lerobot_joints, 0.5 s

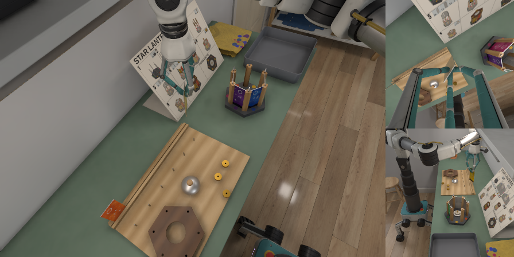R joints 85 50 -73 83 -96 101 3, 582 -267 231, 0 1 -100, -88 -48 0, 0, tips 0 -6 198, 4 3 199, -4 3 198. Torso joints 371. Base. Camera 312 67 706, 33 -41 -85, -86 -51 -8
{"j1.pos": 85.1, "j2.pos": 49.9, "j3.pos": -72.9, "j4.pos": 82.7, "j5.pos": -95.8, "j6.pos": 101.2, "j7.pos": 2.8, "grip.pos": 0, "thumb_x.pos": 0.0, "thumb_y.pos": -5.9, "thumb_z.pos": 197.6, "index_x.pos": 3.6, "index_y.pos": 3.0, "index_z.pos": 198.6, "middle_x.pos": -3.6, "middle_y.pos": 3.0, "middle_z.pos": 198.4, "t1.pos": 370.6, "forward.pos": 0.0, "left.pos": 0.0, "turn_left.pos": 0.0}

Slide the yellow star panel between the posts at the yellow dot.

{"j1.pos": 84.8, "j2.pos": 62.3, "j3.pos": -72.2, "j4.pos": 73.8, "j5.pos": -96.6, "j6.pos": 100.5, "j7.pos": -39.2, "grip.pos": 24, "thumb_x.pos": 0.0, "thumb_y.pos": 18.1, "thumb_z.pos": 186.6, "index_x.pos": -28.3, "index_y.pos": -16.1, "index_z.pos": 179.4, "middle_x.pos": 27.6, "middle_y.pos": -16.2, "middle_z.pos": 179.8, "t1.pos": 370.6, "forward.pos": 0.0, "left.pos": 0.0, "turn_left.pos": 0.0}
